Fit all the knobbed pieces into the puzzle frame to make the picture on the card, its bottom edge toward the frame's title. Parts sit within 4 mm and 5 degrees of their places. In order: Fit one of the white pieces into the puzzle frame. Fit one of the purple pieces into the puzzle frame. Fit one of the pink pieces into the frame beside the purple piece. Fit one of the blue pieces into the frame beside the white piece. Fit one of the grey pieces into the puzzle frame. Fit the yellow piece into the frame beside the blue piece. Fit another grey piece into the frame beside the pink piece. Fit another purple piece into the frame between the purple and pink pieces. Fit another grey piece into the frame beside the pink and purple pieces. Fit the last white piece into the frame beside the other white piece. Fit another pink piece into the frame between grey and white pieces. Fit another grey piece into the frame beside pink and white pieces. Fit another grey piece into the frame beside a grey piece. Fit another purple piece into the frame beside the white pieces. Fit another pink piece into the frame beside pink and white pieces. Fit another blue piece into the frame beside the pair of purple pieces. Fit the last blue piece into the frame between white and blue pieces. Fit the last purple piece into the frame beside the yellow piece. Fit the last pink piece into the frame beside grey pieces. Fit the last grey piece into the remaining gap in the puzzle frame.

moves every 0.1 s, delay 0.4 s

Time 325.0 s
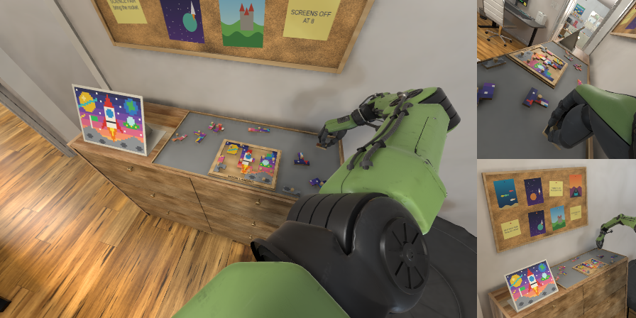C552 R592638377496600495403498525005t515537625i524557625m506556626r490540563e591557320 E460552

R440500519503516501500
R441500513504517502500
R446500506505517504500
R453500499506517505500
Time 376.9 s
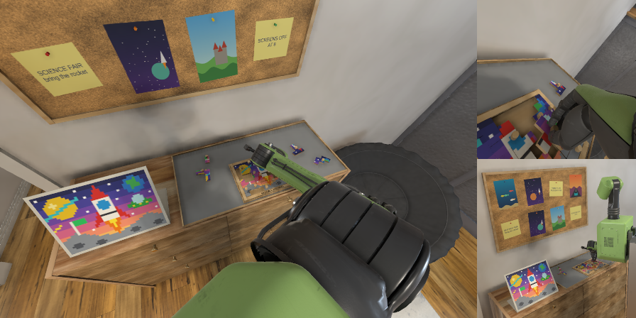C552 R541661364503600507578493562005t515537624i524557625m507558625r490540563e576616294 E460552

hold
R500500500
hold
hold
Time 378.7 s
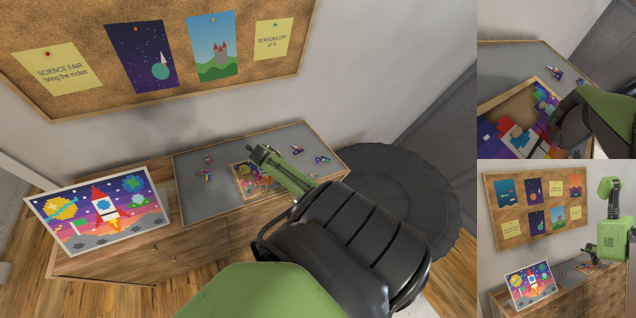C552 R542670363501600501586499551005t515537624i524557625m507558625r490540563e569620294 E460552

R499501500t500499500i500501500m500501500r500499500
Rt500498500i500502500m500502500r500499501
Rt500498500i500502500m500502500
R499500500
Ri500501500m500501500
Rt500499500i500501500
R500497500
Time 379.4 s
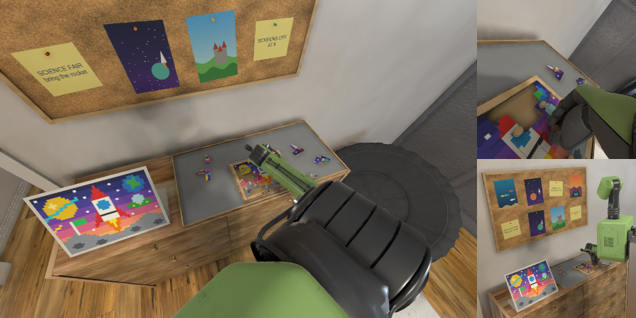C552 R541670363501600501586499551008t515536624i524559626m507560625r490540563e569620294 E460552

R500486499501500498500
R501477502502501497500t500497500i500503500m500502500
R505483518501503497500t500496500r500500501
R510494536499506498500m500502500r500500502
R515500549498508498500
R521500555499508499500
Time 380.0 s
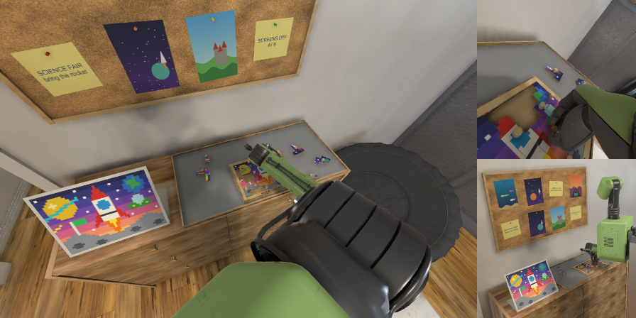C552 R541668363502600501586498551011t514535624i524560626m507560625r490540564e569620295 E460552

R527499555500508500500
R532498550500508501500
R530498539501507502500
R524497528501505502500
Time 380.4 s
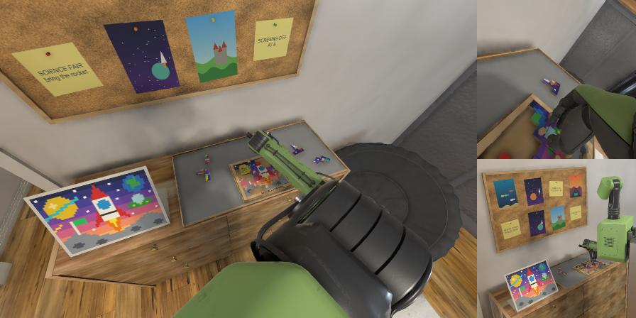C552 R545664376505600500590495544017t514531624i524563626m507563625r490540565e564617305 E460552

R514498514501503501500
hold
hold
hold
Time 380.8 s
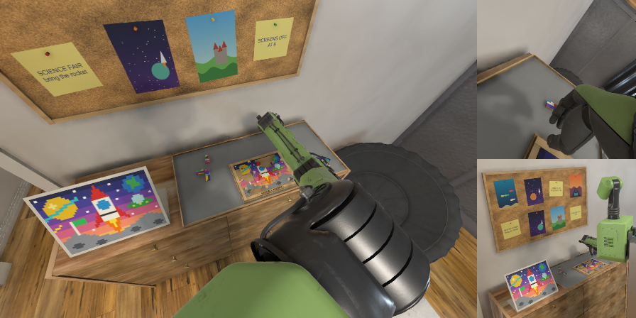C552 R557664397504600499594497533017t514531624i524563626m507563625r490540566e555610318 E460552

R500500500
hold
R499500500 B500500495
B500500481
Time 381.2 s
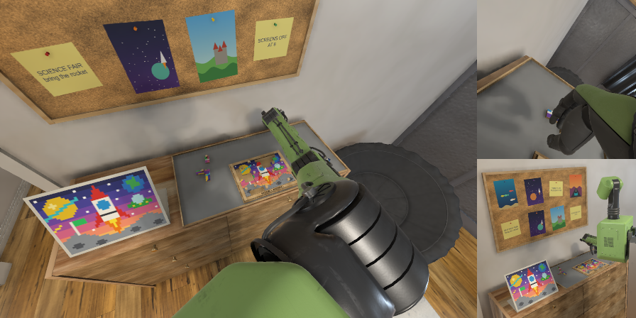C552 R561663401503600499595498531017t514531624i524563626m507563625r490540566e554607321 E460552

B500500463
R502500500 B500500447
R503500500 B500500439
B500500439
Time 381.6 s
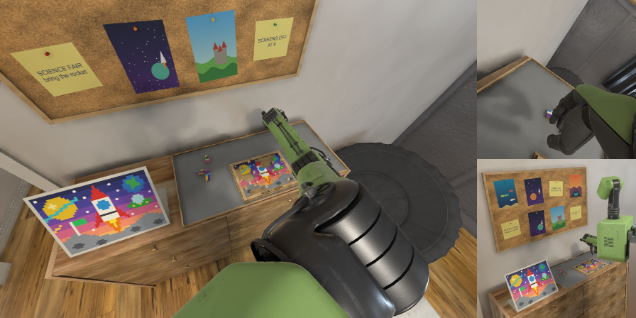C552 R561663401503600499595497531017t514531624i524563626m507563625r490540566e554607321 E460552

B500500447
B500500461
B500500480
R498499500
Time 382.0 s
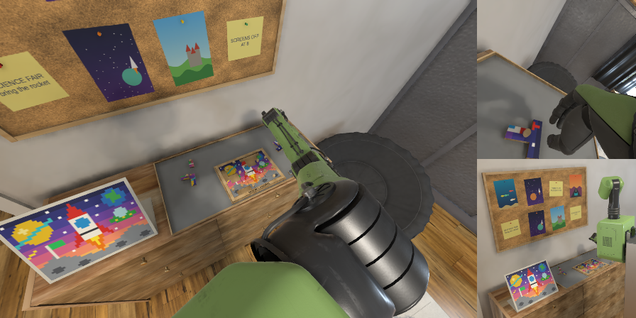C552 R561663401503600499595497531017t514531624i524563626m507563625r490540566e554607321 E460552

R497499500
hold
hold
hold
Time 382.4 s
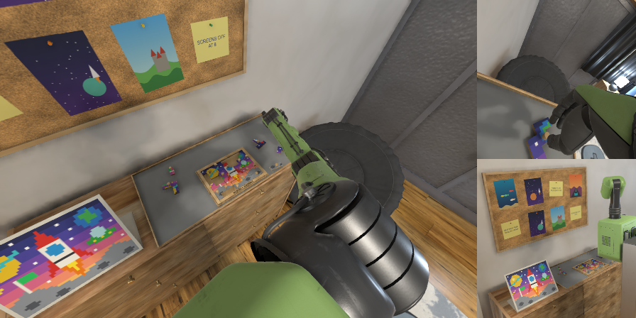C552 R561663401503600500595497531017t514531624i524563626m507563625r490540566e554607321 E460552

R501500500
hold
hold
hold
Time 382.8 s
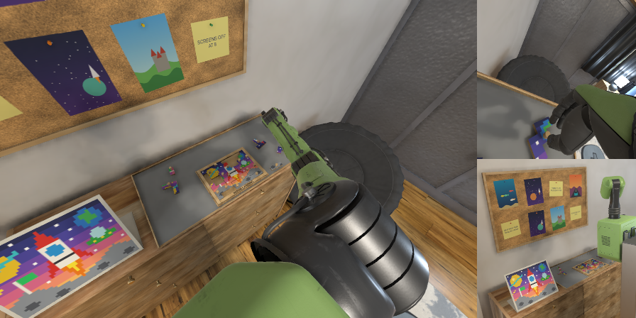C552 R560663401503600499595498531017t514531624i524563626m507563625r490540566e554607321 E460552

R501506499
R502512499500500501500
R501515499500500501500
R500513500501500501500t501502501i500498500m500498501
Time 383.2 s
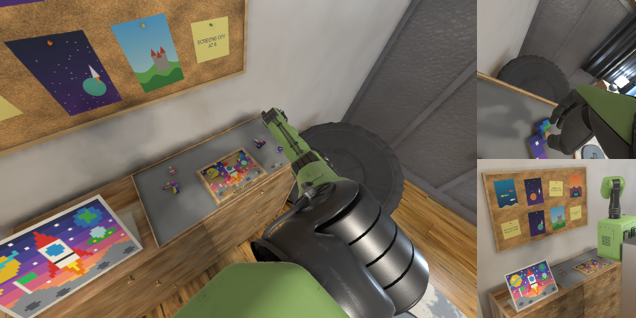C552 R560663401503600499595498531017t514531624i524563626m507563625r490540566e554607321 E460552

R500510500500500501500t501502500m500499500
R500507500500500501500m500498500
R500504500t500501500
hold
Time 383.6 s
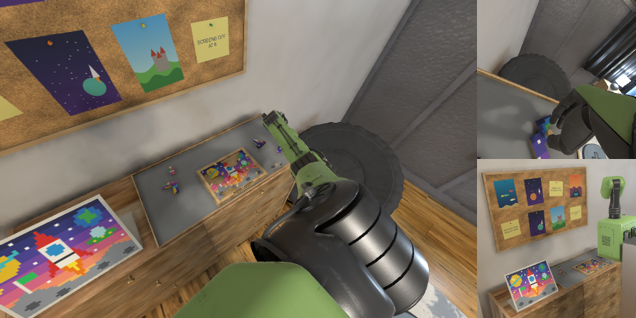C552 R561667401502600500595499531017t514531624i524563626m507563625r490540566e553608321 E460552

hold
Rt500503500i500495500m500496500
Rt500505500m500495500
Ri500494500m500495500
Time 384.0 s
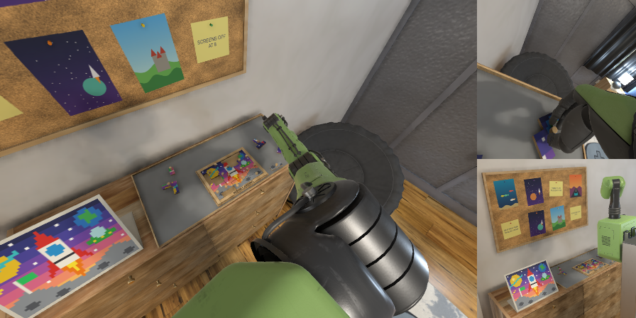C552 R561671401500600500595500531013t515533624i524561626m507561625r490540566e552608321 E460552

Rt500505500i500494500m500495500
Rt500502499i500498499m500499499
Rt500503499i499499499r500501499
Rr500501498
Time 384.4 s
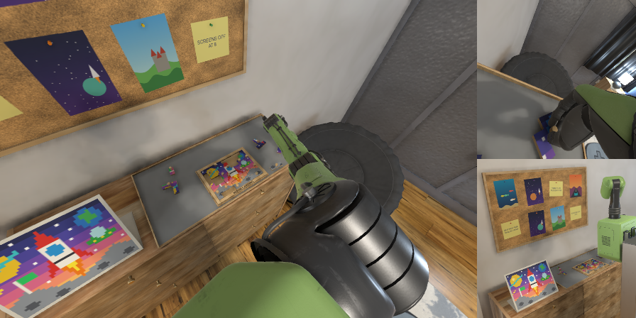C552 R561671401500600500595500531006t515536625i524557626m507557625r490540566e552608321 E460552

hold
Rr500500498
hold
hold
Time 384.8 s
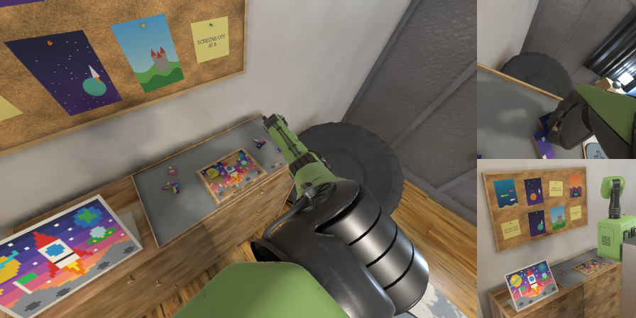C552 R561671401500600500595500531005t515536625i524556626m507557625r490541565e552608321 E460552

R499490500500500499500
R499480500500500498500
R500475500500500497500
R497477499499498497500
R483486495499491498500
R468496490499483499500
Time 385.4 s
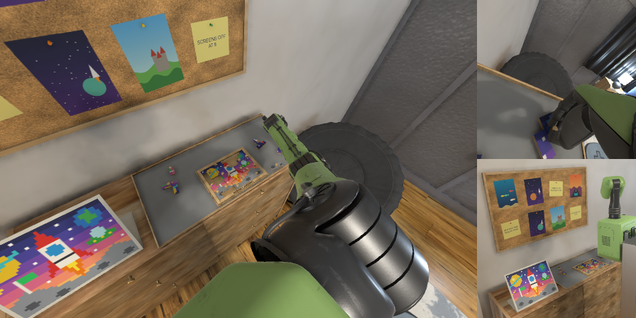C552 R561669401501600500595499531005t515536625i524556626m507557625r490541563e553608321 E460552

R457501483499476500500
R452500479500473500500
R450501474500472501500
R453501473500472501500
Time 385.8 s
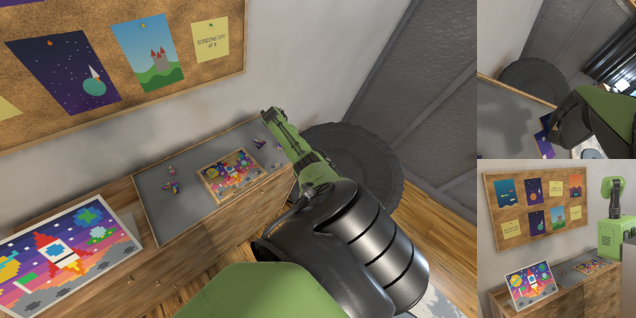C552 R558660400504600500593496536005t515536625i524556626m507557625r490541563e555608320 E460552

R461500476501476502500
R471500481501483502500
R483501489500491501500
hold
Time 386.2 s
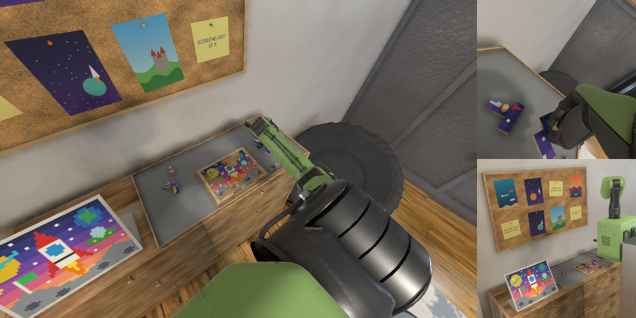C552 R539660391504600501573496568005t515536625i524556626m507557625r490541563e559615310 E460552

hold
hold
R499500500
R499500500500500500500
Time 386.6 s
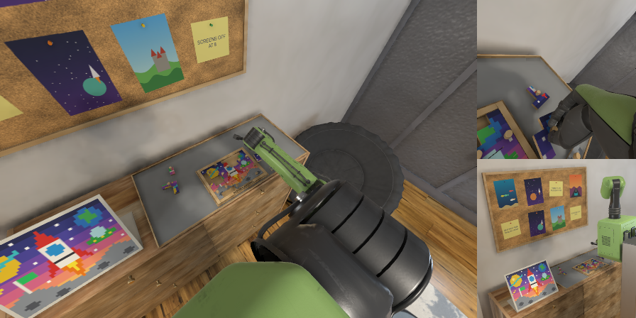C552 R527660383502600503552496585005t515536625i524556626m507557625r490541563e561619304 E460552

B500500505
B500500519
B500500538
R498499500 B500500551
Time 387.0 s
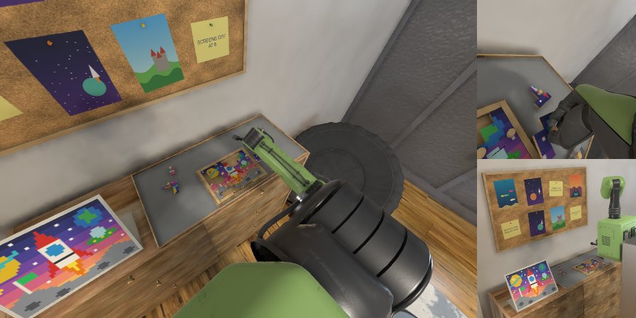C552 R526660383502600503552497585005t515536625i524556626m507557625r490541563e561619303 E460552

B500500552
B500500542
B500500524
R502500499
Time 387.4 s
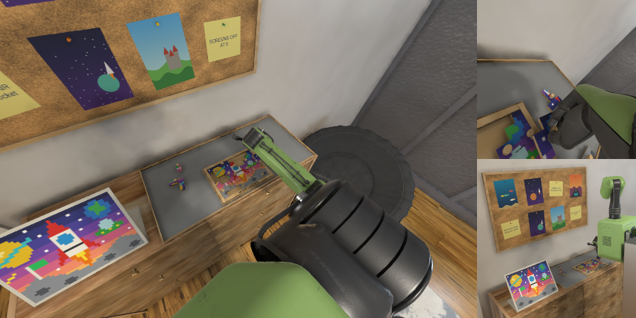C552 R526660383502600502552497585005t515536625i524556626m507557625r490541563e562619302 E460552

hold
R501500500
hold
R499500500
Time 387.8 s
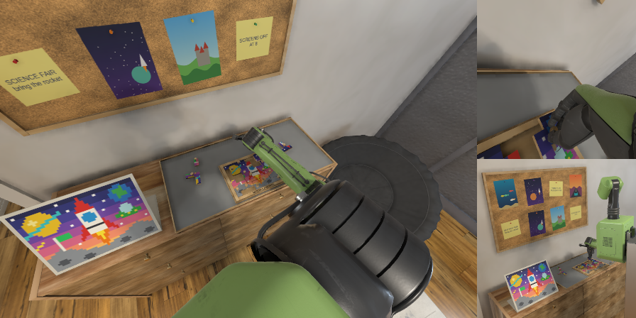C552 R527660383502600502552497585005t515536625i524556626m507557625r490541563e561619303 E460552

hold
hold
R501503499501499501500
R501507498
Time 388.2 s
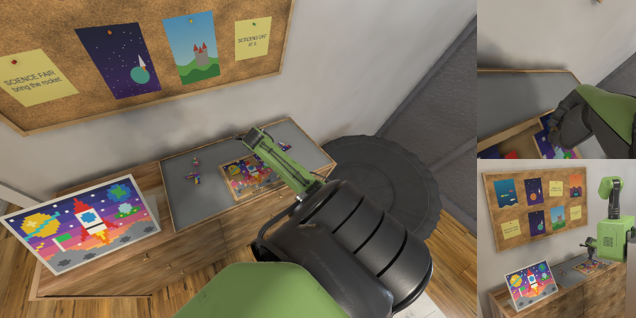C552 R526660383502600503552497585005t515536625i524556626m507557625r490541563e561619303 E460552

R501511499501499501500
R500513500500500502500
R500512500
R500508500t501503499i500498499
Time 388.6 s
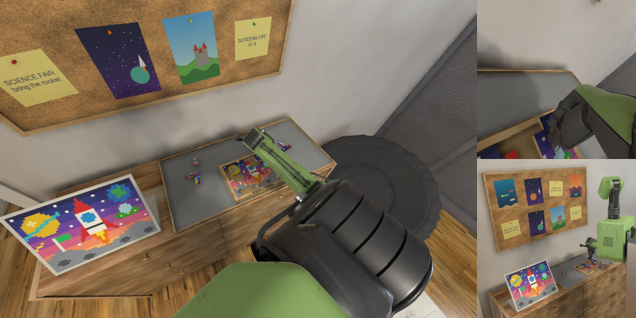C552 R527661383502600503552496586005t515536625i524556626m507557625r490541563e561619303 E460552

hold
R500501499500500500500
hold
R499500500
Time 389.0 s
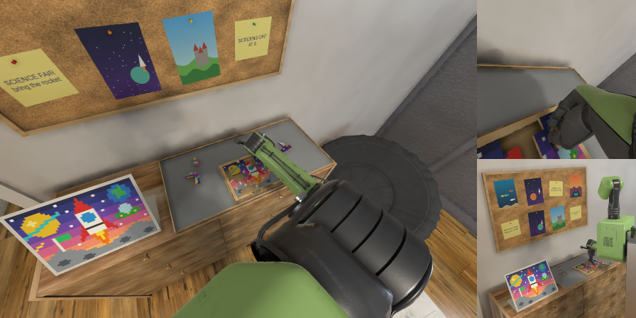C552 R527666383500600503551497586005t515536625i524556626m507557625r490541563e561620301 E460552

hold
R499500500499499500500
R499502500499499499500
R499503500
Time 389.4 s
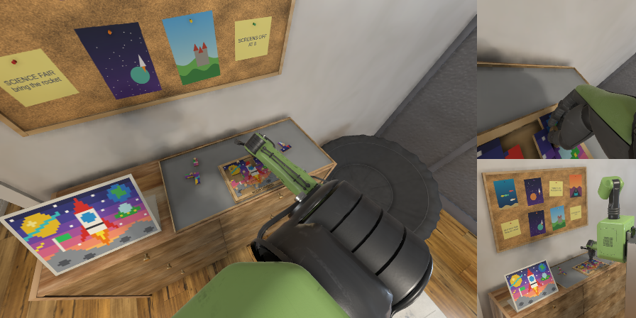C552 R527667382499600503551498586005t515537624i524556625m507557625r490541563e561620301 E460552

R500504500
R501505500500500500500
R501505500500499500500
R501504500
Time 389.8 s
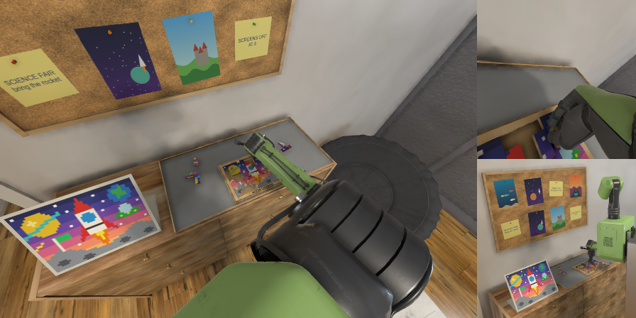C552 R527667383500600502551498586005t515537624i524556625m507557625r490541563e561621301 E460552

R502503501
hold
hold
hold
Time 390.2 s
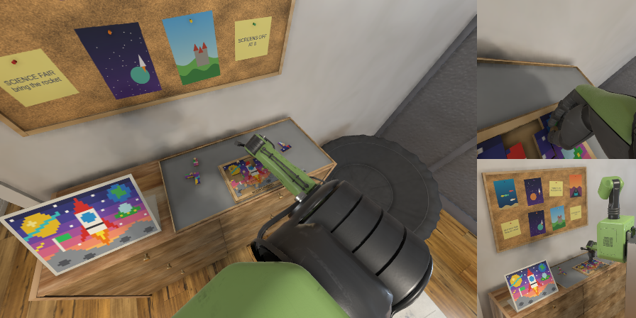C552 R527669383500600502550499587005t515536624i524556625m507557625r490541563e560621301 E460552

Rt500502499
Rt500501500i500499500
Rt500499500i500501500m500501500
Rt500498500i500502500m500503500
Rt500497500i500504500m500504500
Ri500503500
Ri500503500m500501500r500500501
Rr500500502
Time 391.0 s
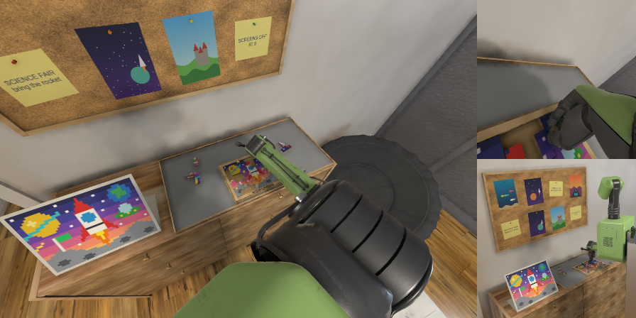C552 R527670383500600502550498587007t515535625i524556625m507557625r490541563e561621301 E460552

Rr500500503
hold
R499497499
R499487499501500499500
R502478502501501498500t500498500i500503500m500503501
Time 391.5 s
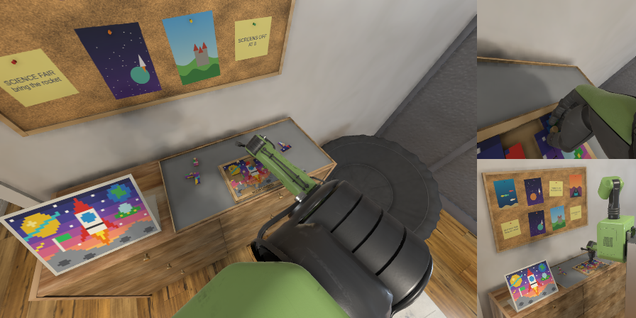C552 R527670383500600502550498587013t515533625i524560625m507560625r490540564e561621301 E460552

R513483512501508497500
R526494523500515498500
R536500532499521499500
R543500535499524499500
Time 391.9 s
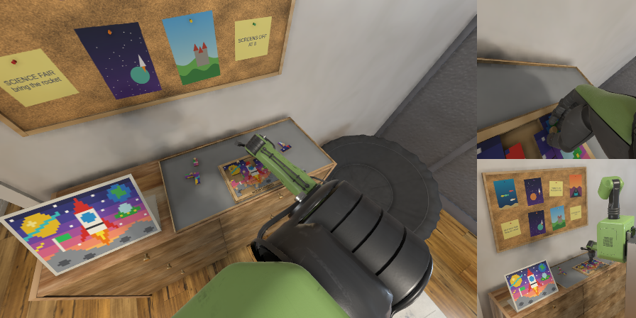C552 R527668383500600502550498587013t515533625i524561625m507560625r490541566e561620301 E460552

R547499534500525500500
R548498530500524501500
R543497523500520501500
R534497515500515501500
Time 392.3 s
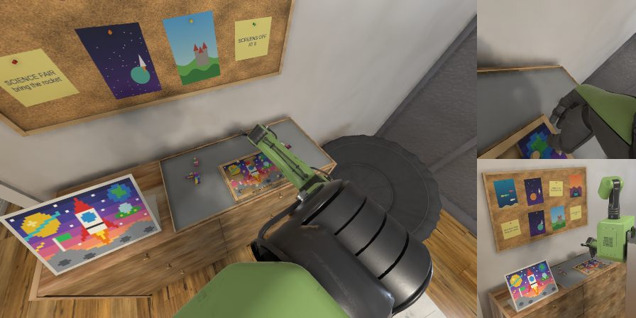C552 R537664392504600502566496575018t515531625i524564625m507563626r490541566e559616309 E460552

R519499507501509501500
hold
hold
hold
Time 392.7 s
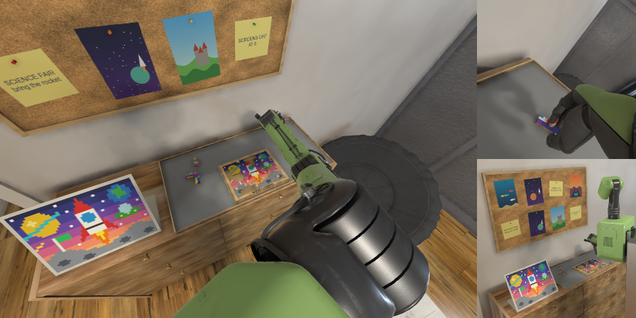C552 R556664404503600499587498549018t515531625i524564625m507563626r490541566e553608321 E460552

hold
hold
R501506500
R501512499500499501500
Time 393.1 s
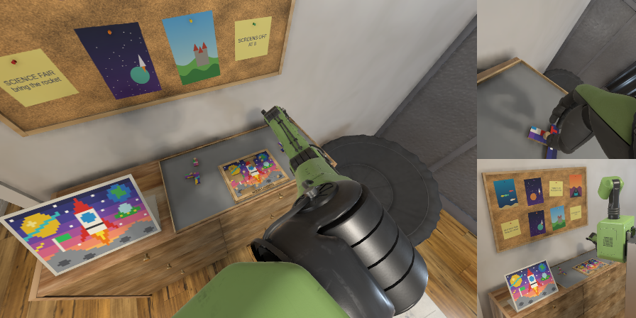C552 R561663406501600500591499542018t515531625i524564625m507563626r490541566e553605323 E460552

R501515499
R500513499500500502500t500502500i500497500m500498500
R500510500t500504499i499498500m500498499r500500499
R500507500t500502500i500498500r500500501
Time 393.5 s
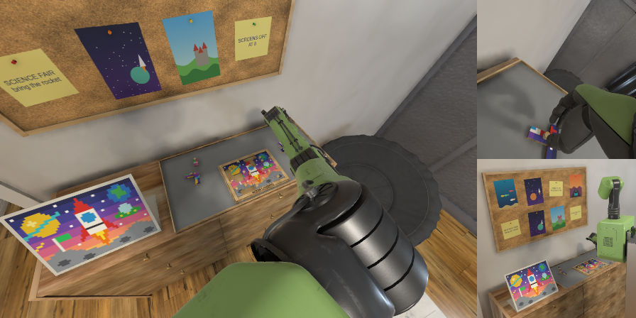C552 R561664406501600500591499542018t515531625i524564625m507563626r490541566e553606323 E460552

Ri500499500m500499500
Rr500500501
Rt500503500i500496500m500497500
Rt500505500i500495500m500495500
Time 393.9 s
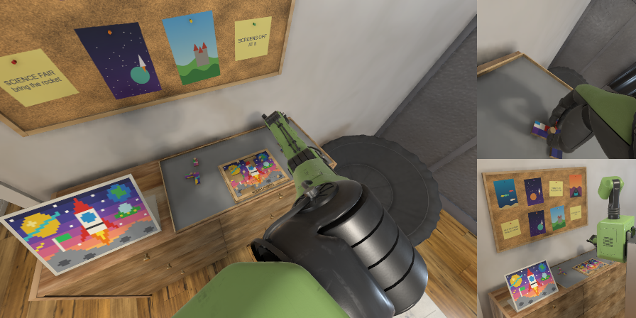C552 R561670406499600500591501542014t515532624i524562625m507562625r490541565e551606323 E460552

R500501500t500505500i500495500m500495500
Rt500505500i500494500m500495500
Rt500500499i499500500m500494500
R499500500500500500500t500504498i499498499m499499499r500500499
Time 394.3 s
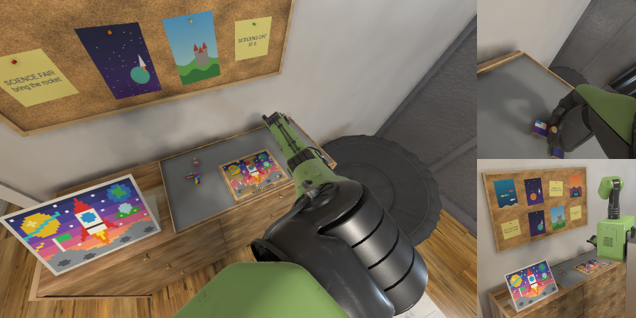C552 R561671406499600500590501543012t515534624i524560625m507560625r490541566e551606323 E460552

Rr500500498
Rt500505499r500500497
hold
hold
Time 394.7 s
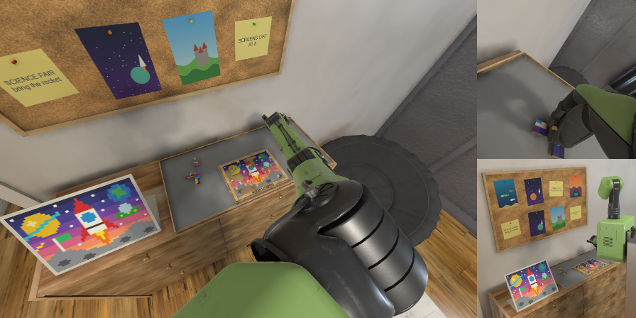C552 R561671406499600500590501543005t515536625i524556626m507555626r490541566e551606323 E460552

R500495500
R500489500500500499500
R500481500500500498500
R500476500499500497500
